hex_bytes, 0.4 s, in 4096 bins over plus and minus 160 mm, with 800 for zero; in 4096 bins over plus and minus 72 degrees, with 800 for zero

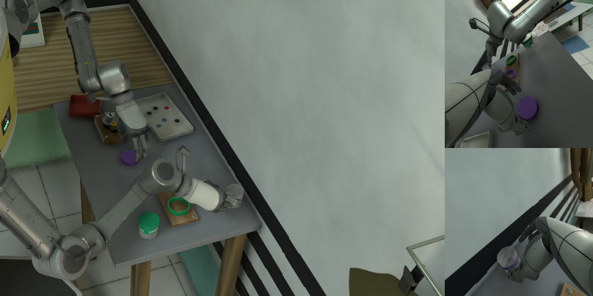R 168 1296 1224, 53 60 60, 75 0 -66, 45, tips 12 9 134, 17 92 135, 7 47 80, -11 43 71. L -126 1317 1404, 0 100 0, -68 0 73, 72, tips 11 -7 134, 25 -95 136, 7 -95 136, -11 -44 71. Camera 2162, 8 67 74, 99 -12 0

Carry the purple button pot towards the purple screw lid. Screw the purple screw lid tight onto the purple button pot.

8017FA8037FF80080192680080080080080080080080080080080080080E7E68118008008014DC800800800800800800800800800800800800
